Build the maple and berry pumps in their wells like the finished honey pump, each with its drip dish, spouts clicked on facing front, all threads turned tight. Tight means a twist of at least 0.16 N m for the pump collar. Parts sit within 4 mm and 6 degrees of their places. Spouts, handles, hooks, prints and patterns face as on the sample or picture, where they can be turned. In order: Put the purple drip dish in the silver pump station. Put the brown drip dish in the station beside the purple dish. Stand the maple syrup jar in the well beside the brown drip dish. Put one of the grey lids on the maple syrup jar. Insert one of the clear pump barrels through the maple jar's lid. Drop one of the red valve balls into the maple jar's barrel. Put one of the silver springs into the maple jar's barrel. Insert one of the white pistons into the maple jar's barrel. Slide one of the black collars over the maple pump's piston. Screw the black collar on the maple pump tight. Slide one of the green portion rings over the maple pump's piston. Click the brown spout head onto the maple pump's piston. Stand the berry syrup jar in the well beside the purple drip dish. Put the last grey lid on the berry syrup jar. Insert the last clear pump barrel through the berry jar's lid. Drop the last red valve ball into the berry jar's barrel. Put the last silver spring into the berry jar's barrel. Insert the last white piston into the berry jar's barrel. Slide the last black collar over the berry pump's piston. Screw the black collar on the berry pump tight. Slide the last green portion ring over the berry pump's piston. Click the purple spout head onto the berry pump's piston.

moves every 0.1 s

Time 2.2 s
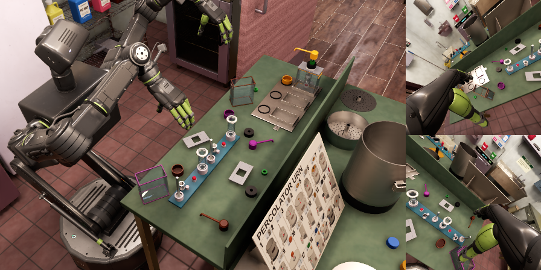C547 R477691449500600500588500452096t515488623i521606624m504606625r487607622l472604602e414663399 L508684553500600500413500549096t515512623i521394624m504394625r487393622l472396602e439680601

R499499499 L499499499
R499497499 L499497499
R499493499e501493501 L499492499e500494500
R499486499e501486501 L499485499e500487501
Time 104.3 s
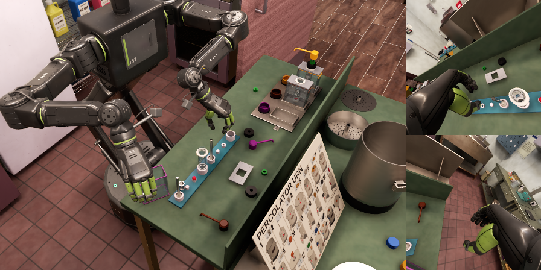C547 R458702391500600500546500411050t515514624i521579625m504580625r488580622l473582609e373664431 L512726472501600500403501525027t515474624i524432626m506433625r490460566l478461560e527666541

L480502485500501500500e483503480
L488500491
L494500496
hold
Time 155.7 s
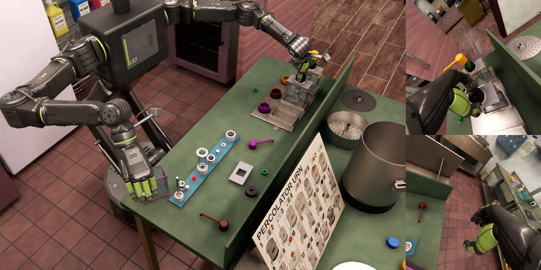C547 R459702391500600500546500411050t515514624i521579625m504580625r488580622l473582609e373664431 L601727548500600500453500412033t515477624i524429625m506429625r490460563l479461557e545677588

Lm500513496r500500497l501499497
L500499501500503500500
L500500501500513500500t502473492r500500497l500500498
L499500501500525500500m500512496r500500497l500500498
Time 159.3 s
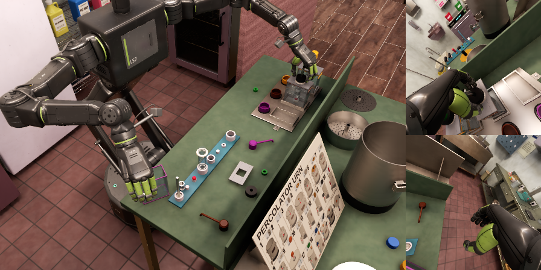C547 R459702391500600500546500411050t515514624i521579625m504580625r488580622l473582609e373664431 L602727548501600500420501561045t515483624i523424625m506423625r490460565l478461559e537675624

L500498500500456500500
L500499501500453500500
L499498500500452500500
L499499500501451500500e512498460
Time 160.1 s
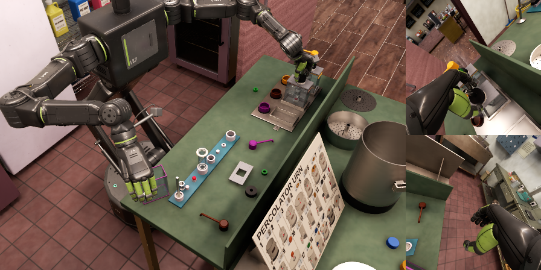C547 R459702391500600500546500411050t515514624i521579625m504580625r488580622l473582609e373664431 L602727548501600500427501432045t515483624i523424625m506423625r490460566l478460560e545676596

L498500501500473501500t500495500i500505500m501504500
L499499501500486501500
L499499501500495500500i500505500m500504500
Lt499500500i500505500m500504500
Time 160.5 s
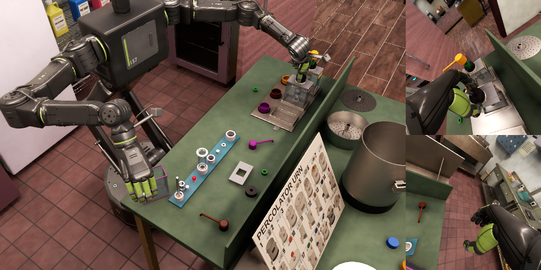C547 R459702391500600500546500411050t515514624i521579625m504580625r488580622l473582609e373664431 L602727548500600500453500412038t516480624i523428625m507427625r490460566l478460560e545677588

Lt499501500i501500500m500504500
Li500499500m500504500
Lt500499500i500501500m500499500
L499500500500506500500t501489498i499506499m500503499r500500499l501500499
L499500500500516500500t501483497i499510498m500506498r500500497l501500497
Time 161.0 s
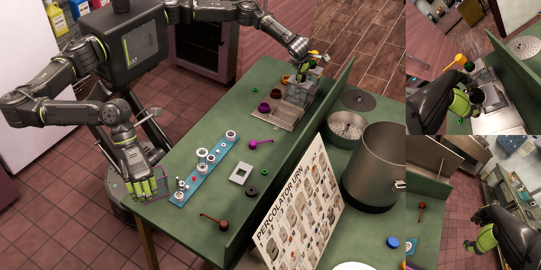C547 R459702391500600500546500411050t515514624i521579625m504580625r488580622l473582609e373664431 L602727548500600501450501413036t515480624i524429626m506429625r490460566l478460559e545677589

L500500501500527500500t501486497i499508498
L500500501500539500500t500485497i499510498m500508498r500500497e498497536
L500500501500546501500t501482496i499511497m500509497r500500497l500500498
L500500501499548501500t501480495i499512497m499510497l500500498
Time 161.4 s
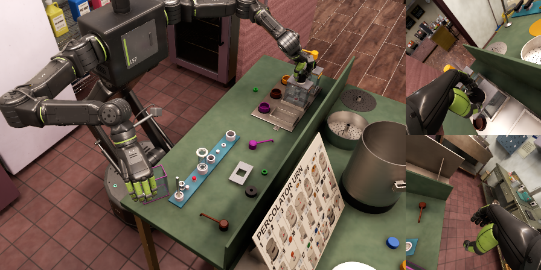C547 R459702392500600500546500411050t515514624i521579625m504580625r488580622l473582609e373663431 L602727548500600501413501451034t515479624i524430625m506430625r491460562l479460556e544676604

L499500501499548500500t501477494i498513497m499511497r500500497l501499498
L499500500499548500500t502474493i498514497m499511496r499500497l501499498e489497538
L499500500500547500500m500511496l500499498
L499500500500546500500r500499497l500500498
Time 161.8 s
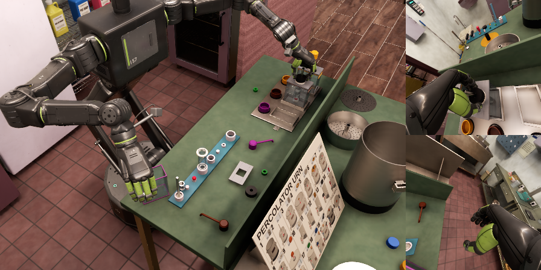C547 R458702392500600500546500411050t515514624i521579625m504580625r488580622l473582609e373664431 L602727548501600500402501521033t515478624i524430625m505431625r490460559l479459553e539675620

L499501500499544500500r500499498l500500498
L500501501499540500500
L500500501500538500500
L499500500500538500500r500499499l500499499
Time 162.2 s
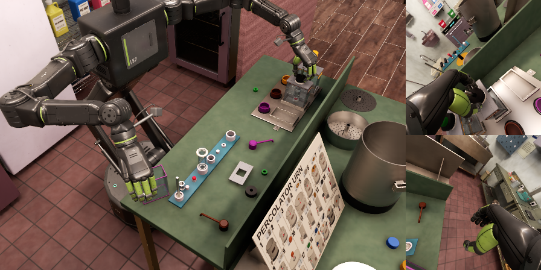C547 R459702392500600500546500411050t515514624i521579625m504580625r488580622l473582609e373664431 L602727548501600500433501574033t515478624i524430626m506431625r490459557l479459552e537677624

L499500500500538500500
L499500500500539500500
L499501500500542500500
L499500500500544500500
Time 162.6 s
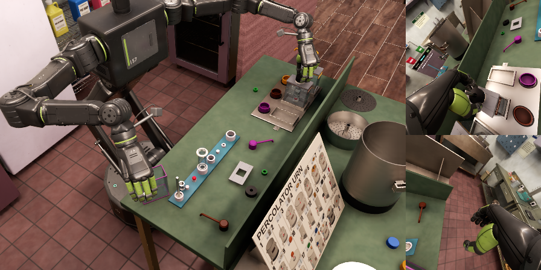C547 R459702392500600500546500411050t515514624i521579625m504580625r488580622l473582609e373664431 L602727548501600499486501599033t515479624i524430626m506431625r490458556l478458551e540680616

L499500500500541500500e513499448
L499500500500534500500t501480495i499510497m500508497r499499500
L499499500500521500500t500493499i500503499m500503499r500499500
L498499501501509500500t500501500i500499500m500499500r500501500
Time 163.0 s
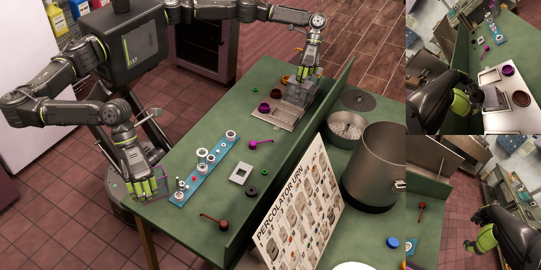C547 R459702391500600500546500411050t515514624i521579625m504580625r488580622l473582609e373664431 L602728547500600497534503594034t516479624i524430625m506431625r490457556l478458551e545679596

L498498501501501500500t500503500i500497500m500497500r500501500
L498499502501496500500t500504500i500495500m500495500
L499499502501486500500t500504500i500494500m500493500r500501504l500501504
L499499501500476500500t500502500m500495501l500501503
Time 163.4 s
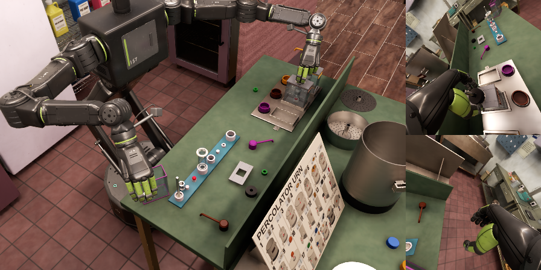C547 R459702392500600500546500411050t515514624i521579625m504580625r488580622l473582609e373664431 L602728547500600499530501595041t515483624i524426625m506427625r490459556l478458551e544679600

L499499501500466500500r500501507l501502506
L499498501500459499500t500499500l500501503
L499498501499458499500r500501503l500500503e488493538
L498499500499460500500r500500502l500500502
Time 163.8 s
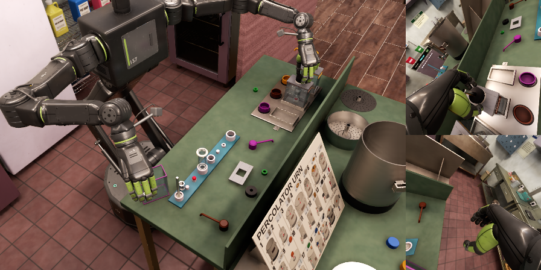C547 R459702392500600500546500411050t515514624i521579625m504580625r488580622l473582609e373663431 L602728548501600500471501596046t515483624i524423625m506423626r490460563l478460557e539678619

L498499499499461500500r500500502
L499499499499462500500
L499498500499462500500r500500502l501500501
L499498501500460500500r500500501
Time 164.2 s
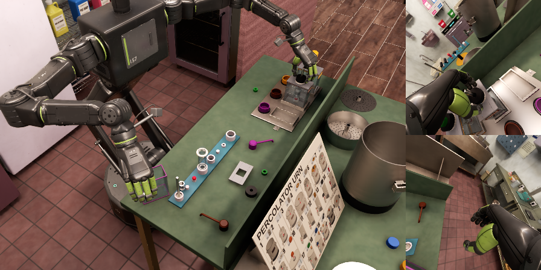C547 R459702392500600500546500411050t515514624i521579625m504580625r488580622l473582609e373663431 L602728548501600499423501564046t515483624i524423625m506423626r490460565l479460559e537676625

L499498501500458500500
L500499500500455500500
L500499500500453500500
L499499500501452500500
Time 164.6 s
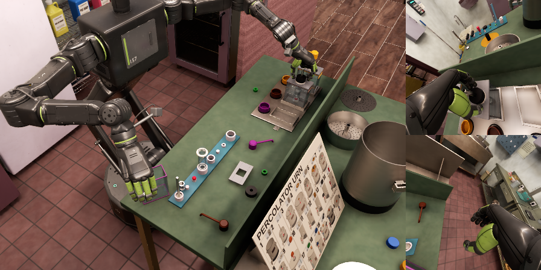C547 R459702392500600500546500411050t515514624i521579625m504580625r488580622l473582609e373663431 L602727548501600499400501503046t515483624i524423625m506423626r490460566l479460559e540676617

L499499501501451500500
L499499501500451500500e511498454
L499500501500451501500
L499498501501456501500
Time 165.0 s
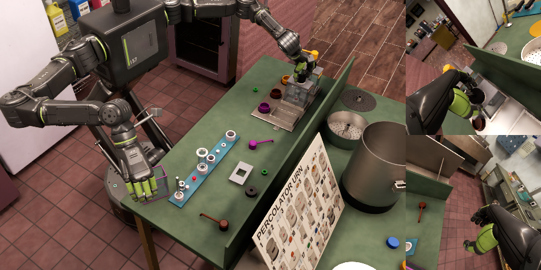C547 R459702391500600500546500411050t515514624i521579625m504580625r488580622l473582609e373664431 L602728548501600500418501443046t515483624i524423625m506423626r490460566l479460559e544677599

L498499501501465501500t500499500i500501500m501502500
L498500501501477500500t500495500i500505500m501505500
L498500501500488500500m500506500
Lt500495500i500505500m500506500
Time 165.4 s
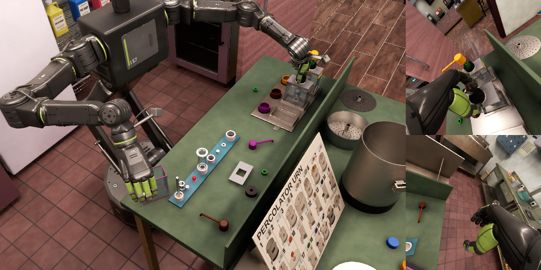C547 R459702391500600500546500411050t515514624i521579625m504580625r488580622l473582609e373664431 L601728548500600501453500412039t515480624i524427625m507427626r490460566l479460559e545678588

Lt500501500i500505500m500506500
Lt500499500i500501500m500501500
Lt500488498i499505499m500505498r500500498l500500499
Lt501476494i499508498m499508496r500500497l500500497
